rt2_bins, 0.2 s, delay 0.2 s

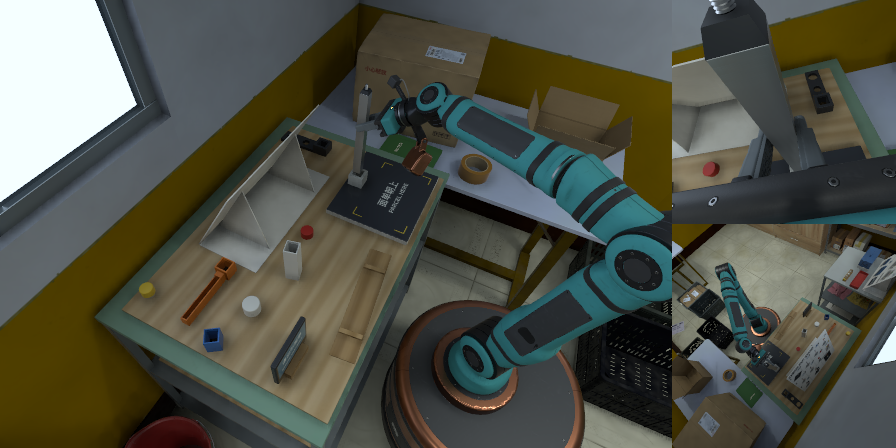R 605 -261 254, 83 -2 -56, -2 -100 0, 25. Base. Camera 297 618 959, 25 -58 -78, -90 -43 4

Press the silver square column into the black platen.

0 128 128 115 128 128 128 254 128 128 128
